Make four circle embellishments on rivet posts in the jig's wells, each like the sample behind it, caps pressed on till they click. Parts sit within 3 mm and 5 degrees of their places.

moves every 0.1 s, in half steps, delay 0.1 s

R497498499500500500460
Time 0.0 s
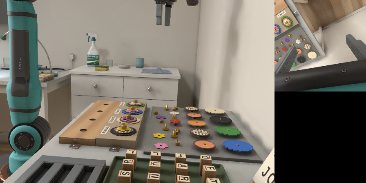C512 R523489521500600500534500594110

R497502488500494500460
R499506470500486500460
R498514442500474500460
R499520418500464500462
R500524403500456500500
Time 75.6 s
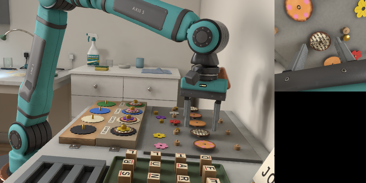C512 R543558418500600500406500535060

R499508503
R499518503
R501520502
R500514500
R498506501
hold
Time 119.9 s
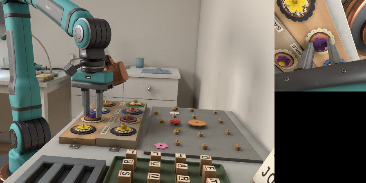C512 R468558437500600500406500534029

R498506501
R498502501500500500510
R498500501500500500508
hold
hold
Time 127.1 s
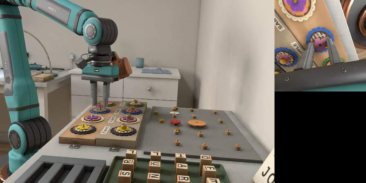C512 R470557460500600500406500534029

hold
hold
R498498501
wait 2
R498502501
R498506501
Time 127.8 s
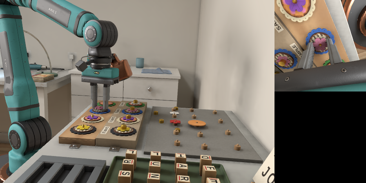C512 R471558459500600500406500534029

R498506501
R498504501500500500510
R498500501500500500508
hold
hold
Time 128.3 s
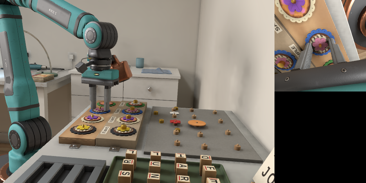C512 R470559459500600500406500534037

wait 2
R498476501
R503458501
R524448505
R549458508500498500500
R581472515
R604484518500496500500
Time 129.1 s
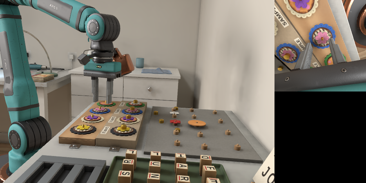C512 R474553460500600500406500534037

R619490521
R626494523501496497500
R628498524501496497500
R630498523
R630498523500496500500
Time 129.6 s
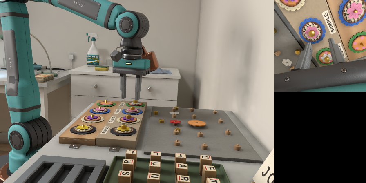C512 R497551464500600500405500531037

R628500524
R621506522500496500500
R611516520501496497500
R588532516
R565542511
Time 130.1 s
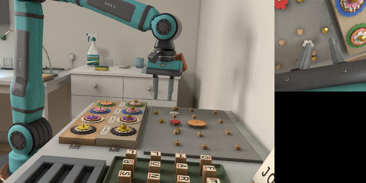C512 R524552468499600500404499529037

R535534507
hold
R503502501
hold
hold
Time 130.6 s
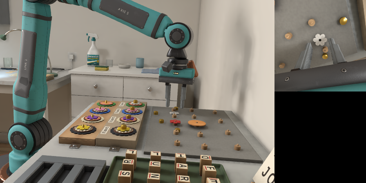C512 R532558469500600500404500528037

R500512500
R500526500
R500532500
R497526499
R496516500
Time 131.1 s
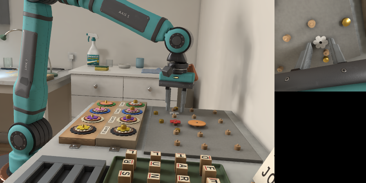C512 R533562469500600500404500528037

hold
hold
hold
R500498500500500500488
hold
hold
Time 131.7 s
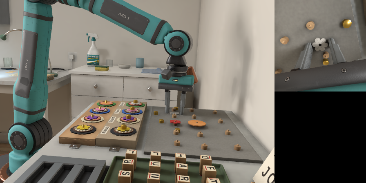C512 R532563469500600500404500528037

hold
hold
R498498501500500500495
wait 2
R498480501
R494458502
R474434506
R448426510
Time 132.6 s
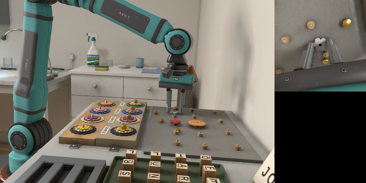C512 R533561469500600500404500528029

R418442516500502500500
R396462520500504500500
R382484524
R376494524500504500500
R372498526500504500500
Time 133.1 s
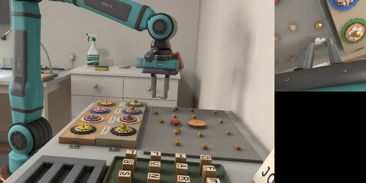C512 R519551472500600500404500530029

R372498526500506500500
R370498526
R372498526501504502500
R380504525501504502500
R391512523
